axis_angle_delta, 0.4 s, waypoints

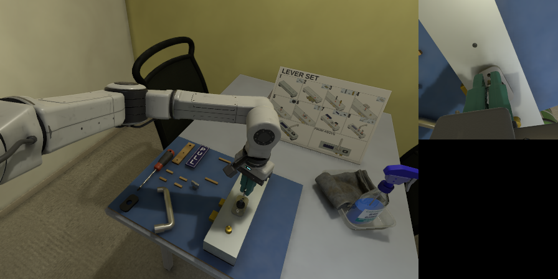R 575 -430 876, 0 0 -100, -71 -70 0, 8. Base. Camera 165 -265 1415, 76 -8 -65, -5 -100 6

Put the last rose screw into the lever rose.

position: 0.0 0.0 -0.7; rotation: -0.38 0.38 -0.85 0.1; gripper: 0.0
base: 0.0 0.0 0.0
